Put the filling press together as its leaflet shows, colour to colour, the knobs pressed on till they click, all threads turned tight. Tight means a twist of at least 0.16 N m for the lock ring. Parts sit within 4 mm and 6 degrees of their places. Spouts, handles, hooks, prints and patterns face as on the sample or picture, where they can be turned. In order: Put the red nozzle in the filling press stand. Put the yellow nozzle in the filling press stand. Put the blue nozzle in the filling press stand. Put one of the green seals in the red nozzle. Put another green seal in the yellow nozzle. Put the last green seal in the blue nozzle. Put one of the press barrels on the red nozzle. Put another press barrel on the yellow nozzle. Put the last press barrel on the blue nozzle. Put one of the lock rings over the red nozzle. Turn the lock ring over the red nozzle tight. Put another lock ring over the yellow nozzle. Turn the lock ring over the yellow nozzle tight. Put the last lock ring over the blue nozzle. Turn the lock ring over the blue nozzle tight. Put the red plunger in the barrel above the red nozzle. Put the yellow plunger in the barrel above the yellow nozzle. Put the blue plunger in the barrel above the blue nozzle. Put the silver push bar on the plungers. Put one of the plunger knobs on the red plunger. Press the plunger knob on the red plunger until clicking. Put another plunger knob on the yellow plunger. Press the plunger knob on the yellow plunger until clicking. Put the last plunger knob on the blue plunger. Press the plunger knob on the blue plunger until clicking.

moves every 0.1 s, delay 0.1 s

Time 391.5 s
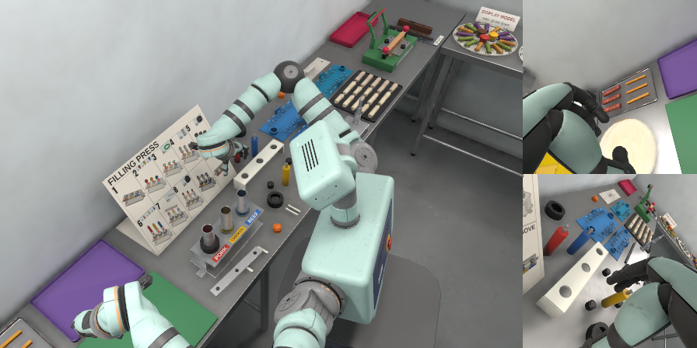C549 R481753485501600501557498582078t512494604i520584605m505585605e524683504 L423717332500600500599500489021t514484590i514438592m505463563e504690285

R506511552501492500500
R504510552500492500500
R503510552500492500500
R501510553501492501500
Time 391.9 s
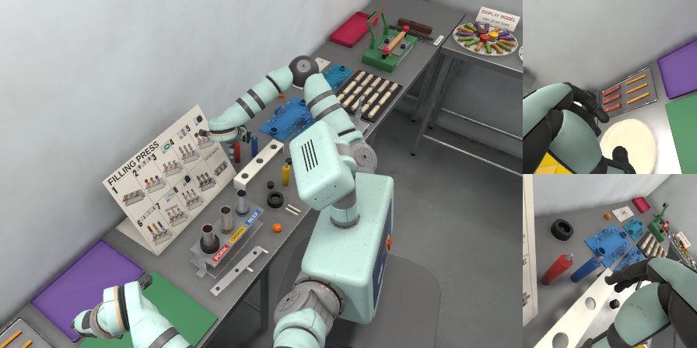C549 R484758507502600501546498589078t512494604i520584605m505585605e535686514 L423717332500600500599500489021t514484590i514438592m505463563e504690285

R499510552501492501500
R497510552501492500500
R496510552501492500500
R496510552501492501500
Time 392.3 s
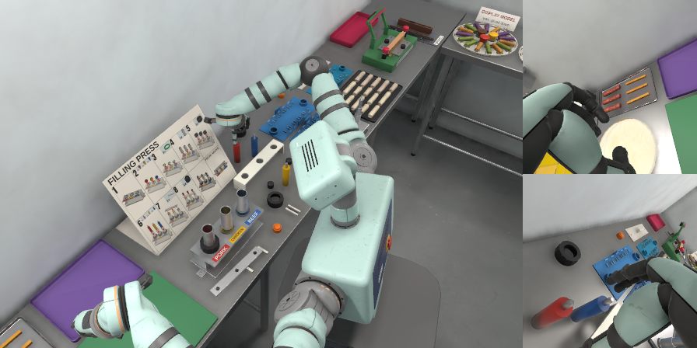C549 R483762530502600501535498594078t512494604i520584605m505585605e542691520 L424717332500600500599500489021t514484590i514438592m505463563e504690285

R496510552501492501500
R496510552501493501500
R496511550501493501500
R496514545501493501500
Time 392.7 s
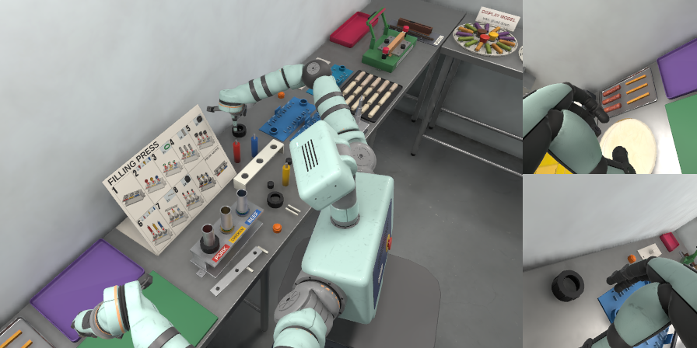C549 R481767553502600501524498597078t512494604i520584605m505585605e545697523 L423717332500600500599500489021t514484590i514438592m505463563e504690285

R496517538501493501500
R497521525501493501500
R499523512501494501500
R500520504501496501500
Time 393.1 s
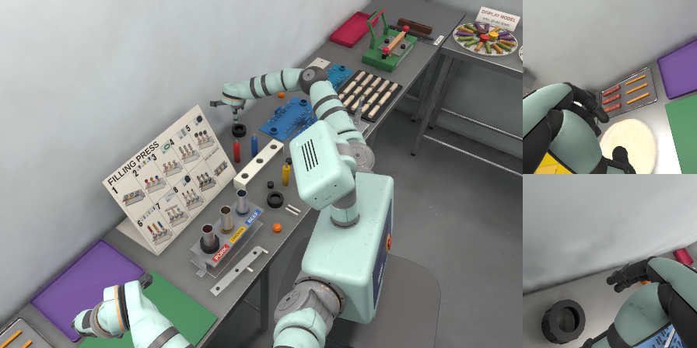C549 R479775569502600501514498599078t512494604i520584605m505585605e543704525 L423717332500600500599500489021t514484590i514438592m505463563e504690285

R501514500500497501500
R501506499
hold
hold
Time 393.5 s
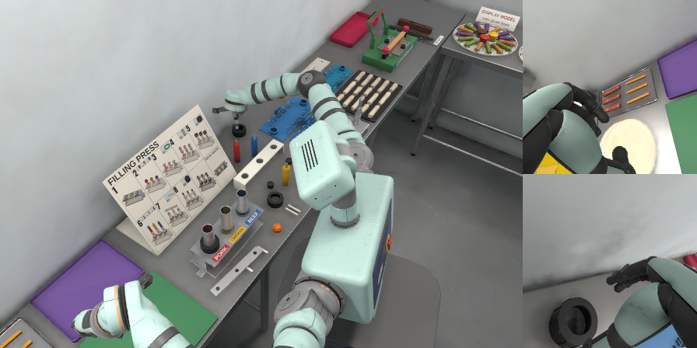C549 R479782570501600502509498600078t512494604i520584605m505585605e543708526 L424717332500600500599500489021t514484590i514438592m505463563e504690285

R501499499
hold
R501504500t501507500i500495500m500495500
R501512500t501512500i500489500m500489500
R501518500501500500500t500512500i500489500m500488500
R500520501t500505500i500491500m500490500
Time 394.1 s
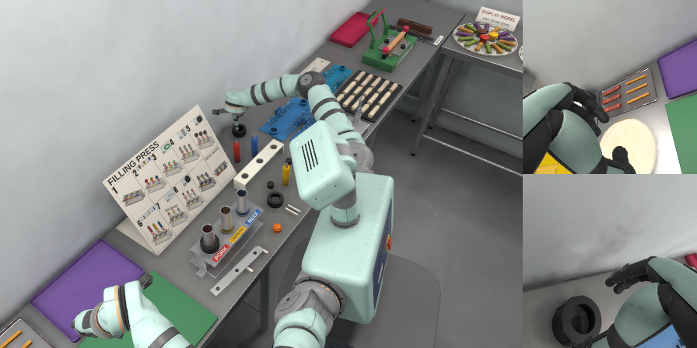C549 R479785570501600502509498600066t513500604i520579606m505580605e542709526 L424717332500600500599500489021t514484590i514438592m505463563e504690285

R501517501t500505500i500496500m500495500
R501511500i500501500m500499500
R501505500t500508500i500499500m500498500
Rt500509500i500498500
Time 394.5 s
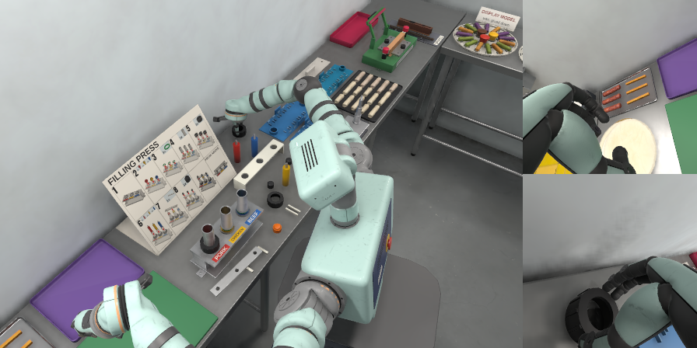C549 R479793571501600503509497600052t513507604i520571606m505571605e540713526 L423717332500600500599500489021t514484590i514438592m505463563e504690285

Rt500509500i499496500m500495499
Rt500510499i499495500m500494499
R501500500t501511499i499494500m500493499
R501495500500499500500t501512499m500493499
R502485500500498500500t501513499m500492499
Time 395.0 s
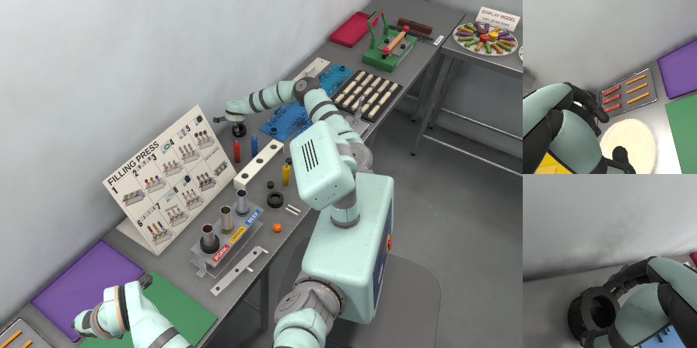C549 R479793571501600503509497600049t513509604i520571606m505571605e540714526 L423717332500600500599500489021t514484590i514438592m505463563e504690285

R502472500500496501500
R501460499500494501500
R501453496500493500500
R501449492500492500500
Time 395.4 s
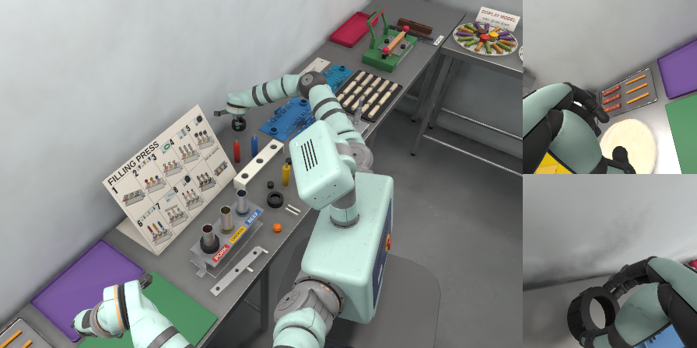C549 R479783571500600503503497600049t513510605i520571606m505571605e545708527 L423717332500600500599500489021t514484590i514438592m505463563e504690285

R501452483500491499500
R500460470500489499500
R499470459500489500500
R500480451500490500500
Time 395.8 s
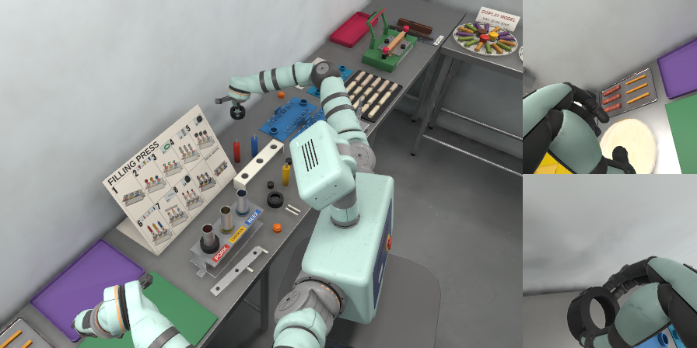C549 R479763563500600503489497599049t513510605i520571606m505571605e553698526 L424717332500600500599500489021t514484590i514438592m505463563e504690285

R500488447499490500500
R499491447499490500500
R499492447500491499500
R499492446499491499500
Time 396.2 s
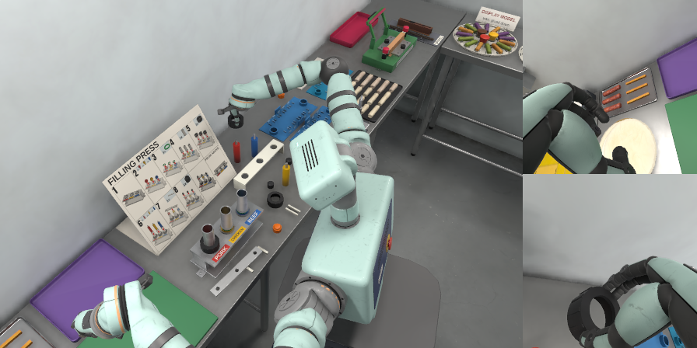C549 R478757541499600503473497596049t513510605i520571606m505571605e558694525 L424717332500600500599500489021t514484590i514438592m505463563e504690285

R499491446499490500500e491488493
R499492446499490500500
R500492446499491500500
R500492446499491500500
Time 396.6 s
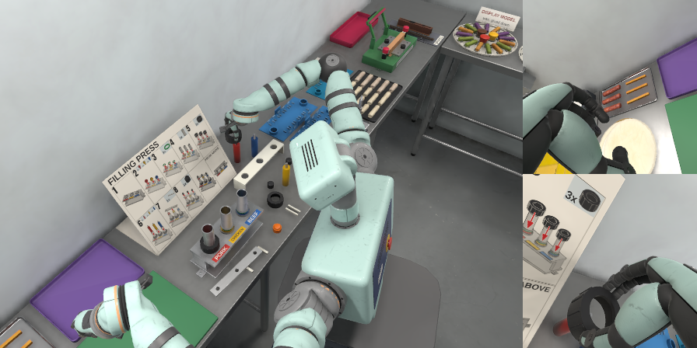C549 R478753518499600503460496591049t513510605i520571606m505571605e555690523 L423717332500600500599500489021t514484590i514438592m505463563e504690285

R499492446499490499500
R499492446499490499500
R499492446499490500500
R499492446500490500500
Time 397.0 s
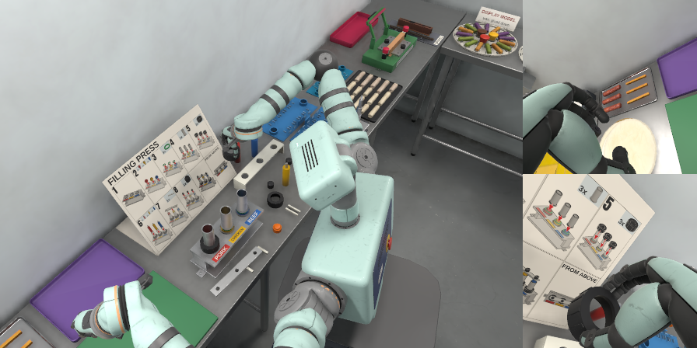C549 R477750494499600503447497585049t513510605i520571606m505571605e547684518 L423717332500600500599500489021t514484590i514438592m505463563e504690285

R500491447500491500500
R500491447499491500500
R499492446499491500500
R499492447499491500500t499513499
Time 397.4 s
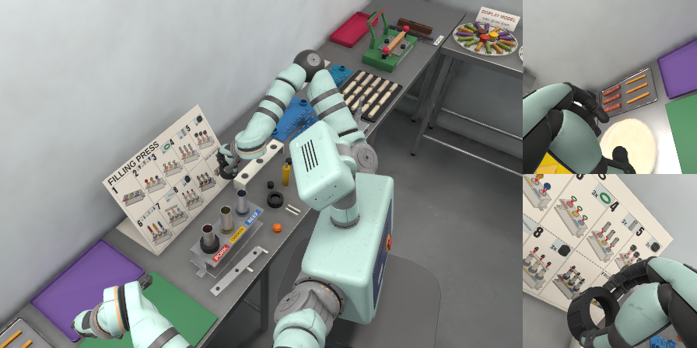C549 R477746471498600503435496576049t513510605i520571606m505571605e535679508 L423717332500600500599500489021t514484590i514438592m505463563e504690285

R499493449499491500500
R500494453499493500500
R501497460499493499500
R500501469499492500500
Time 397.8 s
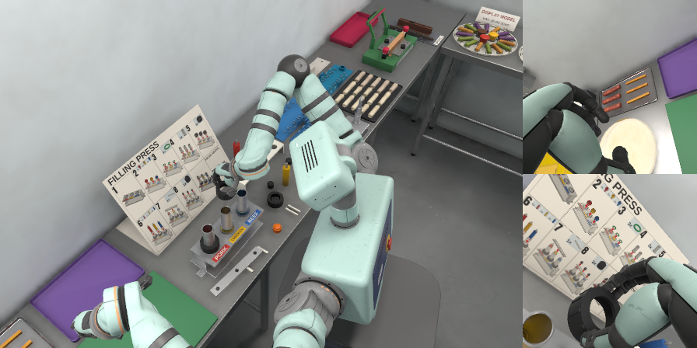C549 R476744449498600503426496567049t512510605i520571606m505571605e524674495 L423717332500600500599500489021t514484590i514438592m505463563e504690285

R501505481499493500500
R501509493499495500500
R501508499t501513499
R502503501499499500500
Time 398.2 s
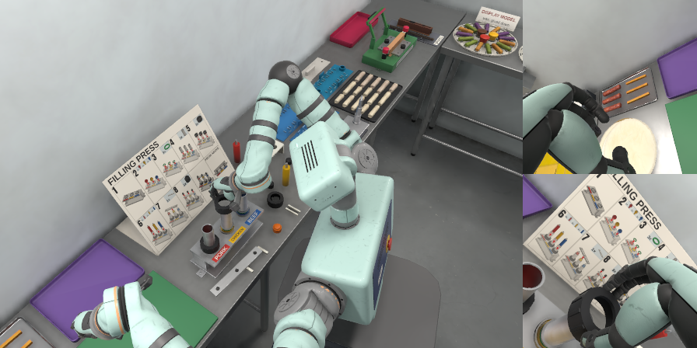C549 R476746439498600503420497560049t512510605i520571606m505571605e519675490 L423717332500600500599500489021t514484590i514438592m505463563e504690285

hold
hold
hold
R501506500
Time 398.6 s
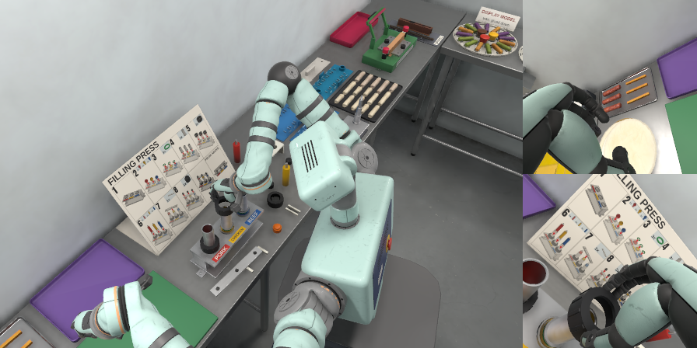C549 R476747439498600502419497559049t512510605i520571606m505571605e519676490 L423717332500600500599500489021t514484590i514438592m505463563e504690285

R502513499
R502513500
R502510500t502514498i500494499
R502508500
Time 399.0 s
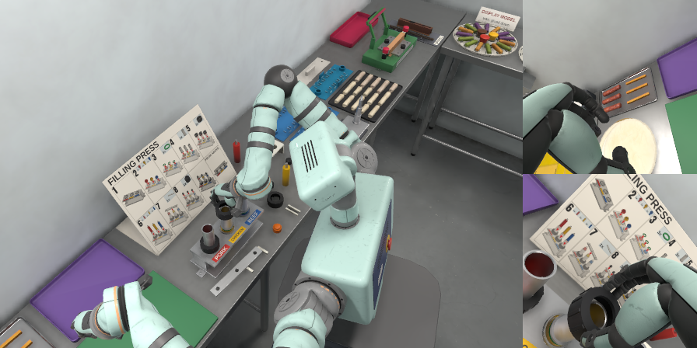C549 R476752439498600502419497559049t512510605i520571606m505571605e516678489 L423717332500600500599500489021t514484590i514438592m505463563e504690285

R501506501
R501505501t501511499i500496500m500495499
R502504501t500509499i500497500m500496499
R502502500t500507499i500498500
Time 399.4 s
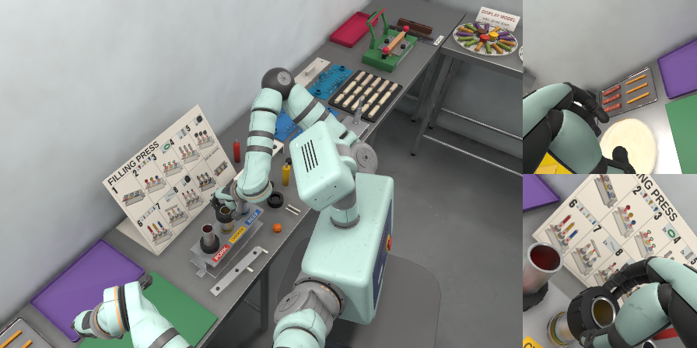C549 R476756439498600502419497559049t513510605i521571605m505571605e515680489 L423717332500600500599500489021t514484590i514438592m505463563e504690285

Rt500506500
Rt500507500i499497500m500495500
R501498501t500509499i499496500
R501500501t500513498i499494500m500493499
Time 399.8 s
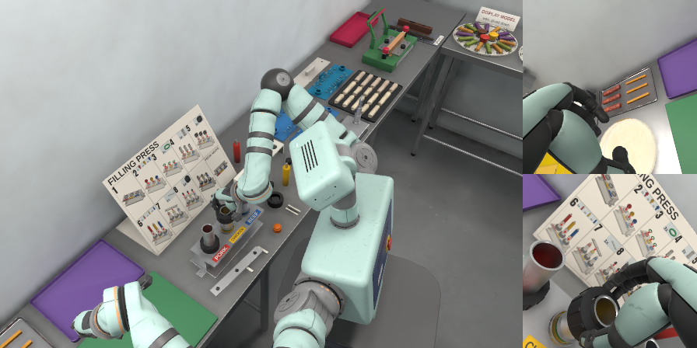C549 R476756439498600502419497559050t513509605i520571605m505571605e514680489 L423717332500600500599500489021t514484590i514438592m505463563e504690285

R501509501m500492499
R501518501t500512499
R501522500t500510499i500496500m500495499
R501522500t500508500i500497500m500496500
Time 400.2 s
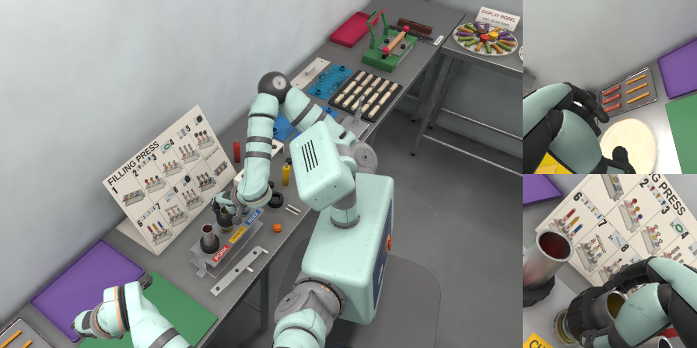C549 R476762439498600502419497559049t513509604i520571605m505571605e512683488 L423717332500600500599500489021t514484590i514438592m505463563e504690285

R502517500t500507500i500498500m500497500
R502512501500498500500t500506500m500496500
R501505501500490500500t500508499i499497500m500494499
R501501501499480500500t500511499i499495500m500493499
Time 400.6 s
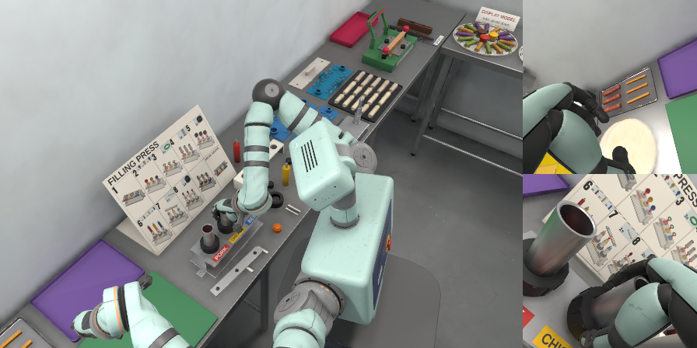C549 R476769439498600502417497556050t513509605i520571605m505572606e508687487 L423717332500600500599500489021t514484590i514438592m505463563e504690285

R502499501499470500500t501512499
R502499501500463500500
R502499501500461500500t500511499i500496500
R502499501500462500500t500510499m500494499
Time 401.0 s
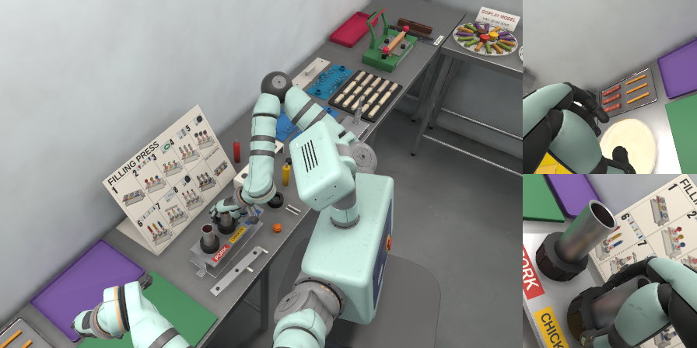C549 R476770439498600501401498512049t513509604i520571605m505571605e514689497 L423717332500600500599500489021t514484590i514438592m505463563e504690285

R502498501500467501500
R501498501499474500500t500509499
R501500500499485500500i499497500
R501502500m500495499
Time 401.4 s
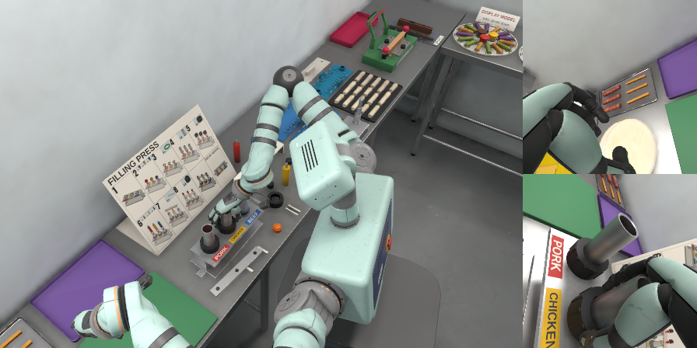C549 R476770439498600499405498468049t513509604i520571605m505571605e523692508 L423717332500600500599500489021t514484590i514438592m505463563e504690285

hold
hold
R501499500500514500500
R501499500500529500500
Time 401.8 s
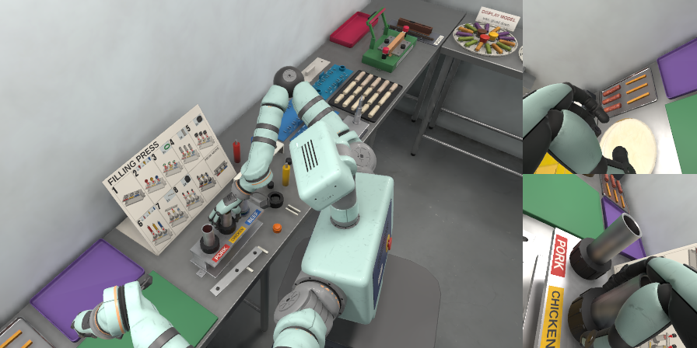C549 R476771439498600499405497469049t512509604i520571605m505571605e523693509 L423717332500600500599500489021t514484590i514438592m505463563e504690285

R501499499500540500500e474493469
R500499499500549500500
R500499500500553500500
R500500500500553500500
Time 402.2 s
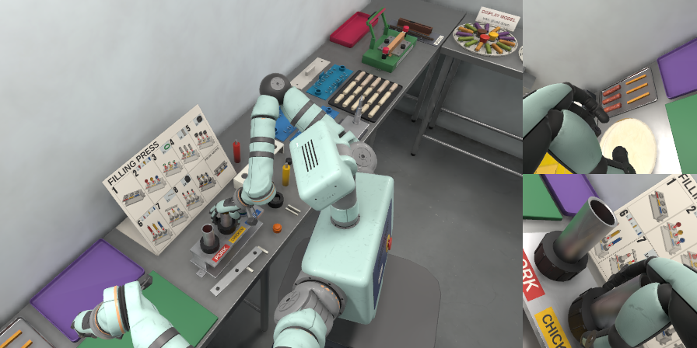C549 R476771439498600500405498533049t512509604i520571605m505571605e513690497 L423717332500600500599500489021t514484590i514438592m505463563e504690285

R501500500501553500500
R501500501501553500500
R501500501500553500500
R501500501500553500500t502509500i500496500
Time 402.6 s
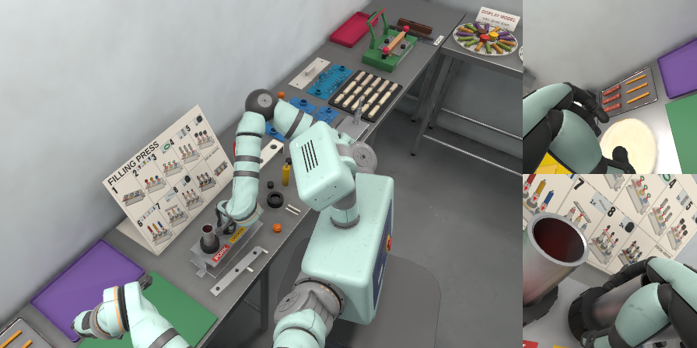C549 R475771439499600502458498591049t512510604i520571605m505572605e503691480 L423717332500600500599500489021t514484590i514438592m505463563e504690285

R501500501500553500500
R501500501500554500500e489524493
R502500501500554500500
R502500501500553500500t501510499i499495500m500493499
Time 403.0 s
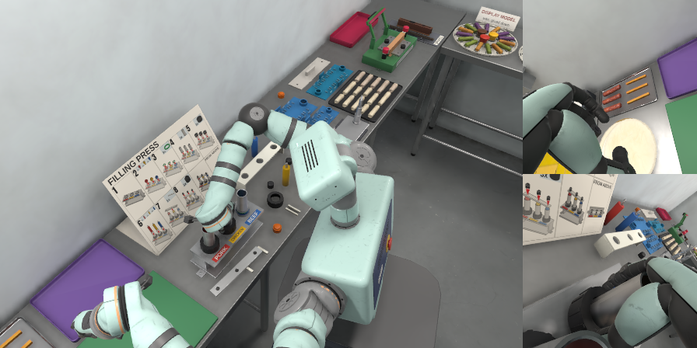C549 R475771439501600502537498593049t513510605i521571605m505572605e499698474 L423717332500600500599500489021t514484590i514438592m505463563e504690285

R501500501500553500500t501511499
R502500501500553500500i499494500m500492499e499535521
R502500501499553500500t500511499
R502500501499553500500t499511499
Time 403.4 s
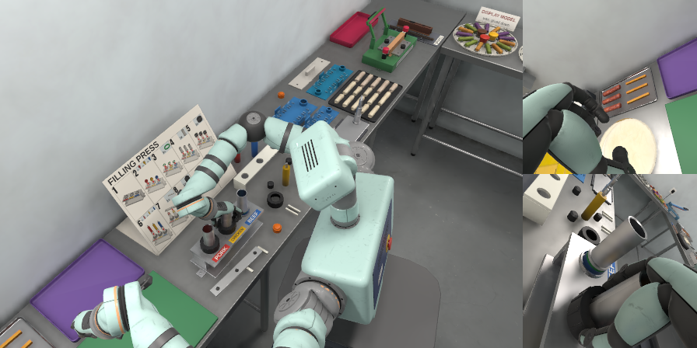C549 R475771439502600501593498538049t515510605i521571606m505571605e497710481 L423717332500600500599500489021t514484590i514438592m505463563e504689285

R502500501500553500500
R503500501500552500500t498510499i499496500m500494500
R503500501499545500500e518544526
R502500501499535500500t499510499m500495499
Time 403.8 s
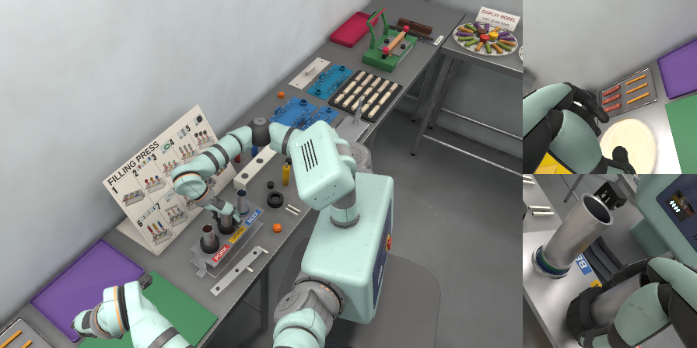C549 R476771440502600500593498462049t513509605i521570606m505571605e502729495 L423717332500600500599500489021t514484590i514438592m505463563e504689285

R501500500499520500500i499498499m500496499
Rt501509499
Ri499498500
R501499500
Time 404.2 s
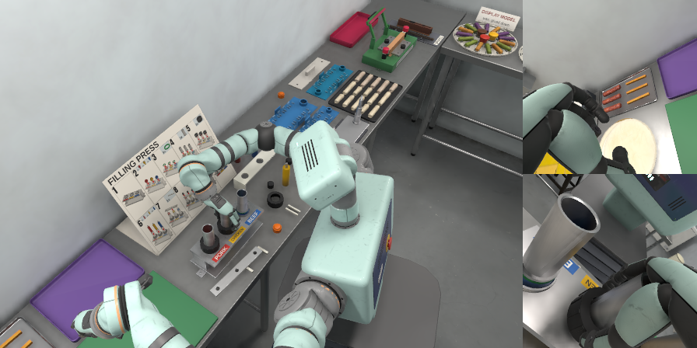C549 R476771440502600499580498440049t513509604i520570605m506571605e507738500 L424717332500600500599500489021t514484590i514438592m505463563e504690285

R501499500500500500500t500506500i500499500m500497500
R501500500500502500500t500502500m500499500
R502499500500503500500t500499500i500500499m500501500
R502499500500503500500t500499500i500501500m500501500
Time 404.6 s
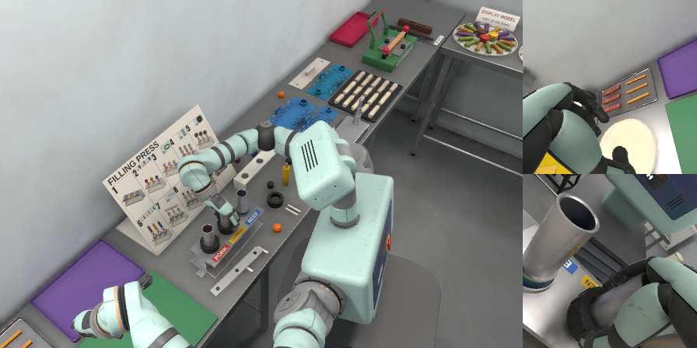C549 R476771440502600499579497439051t513508604i521571605m506571605e507738500 L423717332500600500599500489021t514484590i514438592m505463563e504690285

R501500500500499500500t500498500i500503500m500502500
R501499501500487500500t500498500i500503500m500503500
R501499500500475500500t500495500i500505500m500505500
R500499499500463500500t500496500m500503500
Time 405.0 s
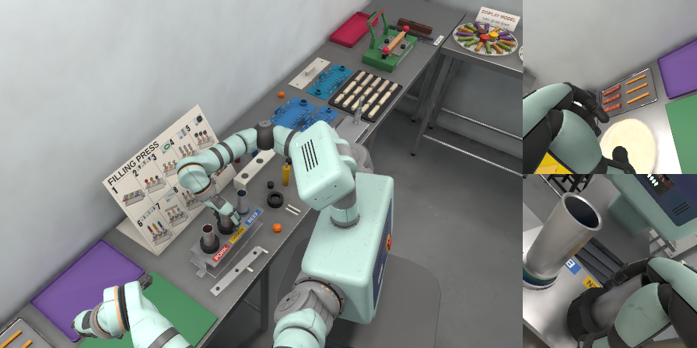C549 R476771440503600499586497449056t513505604i521573605m506574605e506737499 L423717332500600500599500489021t514484590i514438592m505463563e504690285

R500499499500454501500t500498500
R501499500500451501500i499500500
R501499500500451500500
R501499500500450500500
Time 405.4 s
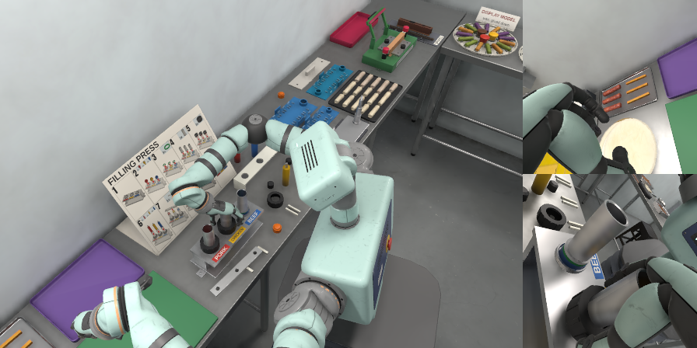C549 R476771439502600501599498515061t513502604i520576605m506576605e499719488 L423717332500600500599500489021t514484590i514438592m505463563e504690285

R502500501500450500500e496471475
R502500501500451500500
R501499500500451499500
R501500500499450499500
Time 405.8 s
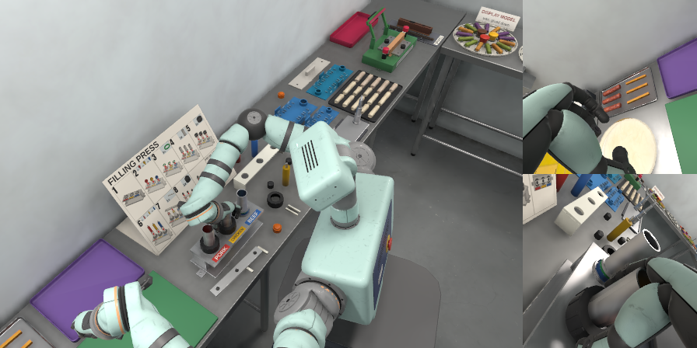C549 R476771439501600503561497579061t513502604i520576605m506576605e497705477 L424717332500600500599500489021t514484590i514438592m505463563e504690285

R502500500499450500500
R502500500500451500500e507483504
R501500500500451500500i501500500
R501500500499451500500
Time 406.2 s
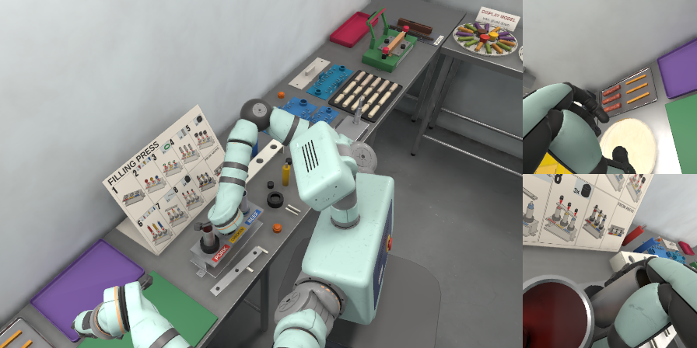C549 R476771439500600503490497599061t513502604i520576605m506576605e500695475 L424717332500600500599500489021t514484590i514438592m505463563e504690285

R501500500499451499500e512491523
R501500500500451499500i500500501
R501500501500451500500
R501500500499450500500
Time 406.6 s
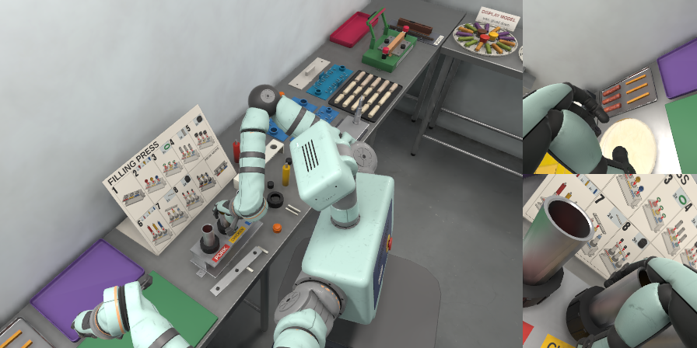C549 R476771439498600503424497565061t513502604i521576606m506576605e505690483 L423717332500600500599500489021t514484590i514438592m505463563e504690285

R501500500499450499500
R502500500499451499500
R502500501499451500500i499500499
R501501501499451500500
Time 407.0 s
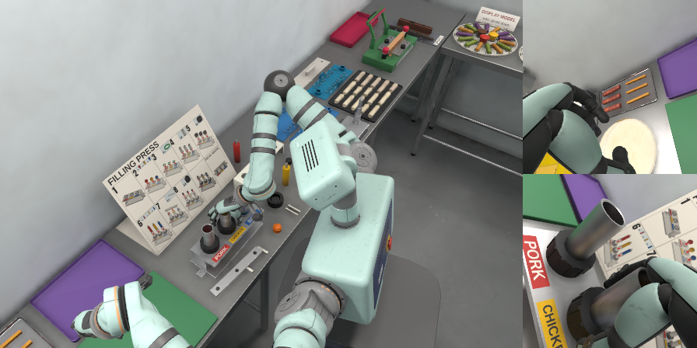C549 R476771439498600501400498495061t513502604i520576606m506576605e516690501 L423717332500600500599500489021t514484590i514438592m505463563e504690285

R501501501499452499500
R501501501499459499500
R501501501499469499500i501500500
R500500501499483500500
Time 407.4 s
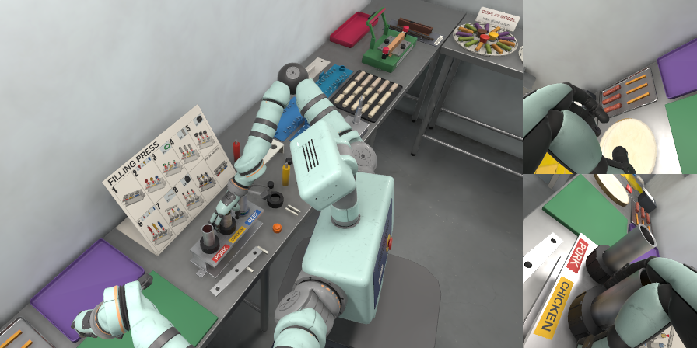C549 R476771439498600499425498434061t513502604i519576605m506576605e526690510 L424717332500600500599500489021t514484590i514438592m505463563e504690285

R499500500499495500500
hold
hold
R501500501500499500500t500504500i500496500m500497500
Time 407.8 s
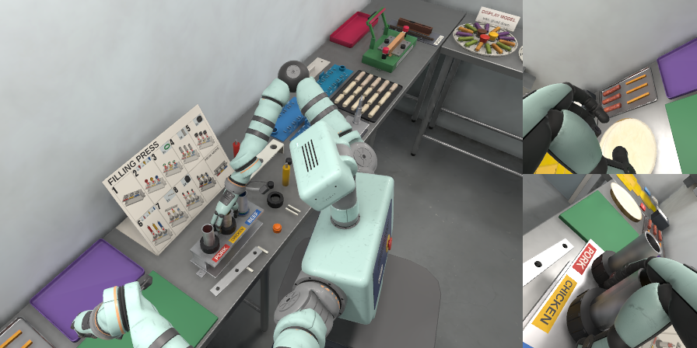C549 R476771439498600498432497427061t513502604i520576605m506576605e526687509 L423717332500600500599500489021t514484590i514438592m505463563e504690285

R501500501500497500500t500506500i500494500m500495500
Rt500506500i500494500m500495500
R501501500500502499500t500501500i500499500m500498500
R501501500500513499500t500505500i499498500m500499499
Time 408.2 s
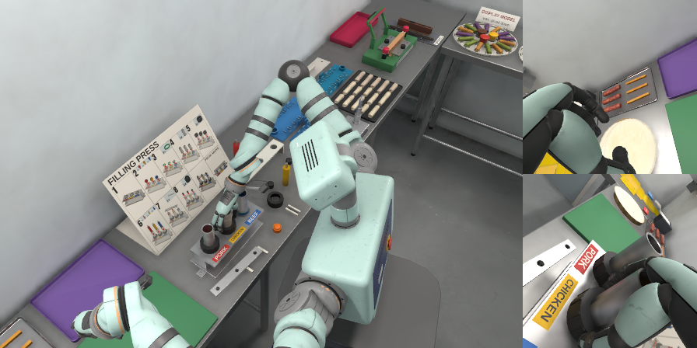C549 R476771439498600499434498425052t513507604i521571605m506572605e526686508 L423717332500600500599500489021t514484590i514438592m505463563e504690285

R501501501500526500500t500510500i499495500m500496499
R500500501500539500500t501515499i499493500m500494499
R500500501499548501500t501513499
R500500501499551501500t501513498i499491499m499491499e474501478
